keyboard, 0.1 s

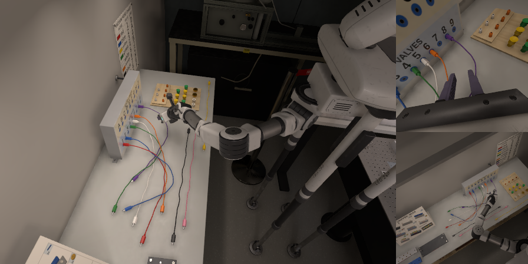R -115 866 885, -49 71 51, 73 1 69, 29. Base. Camera 1760, 6 74 67, 100 -9 0

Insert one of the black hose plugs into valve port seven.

> d9 f1 s2 e4
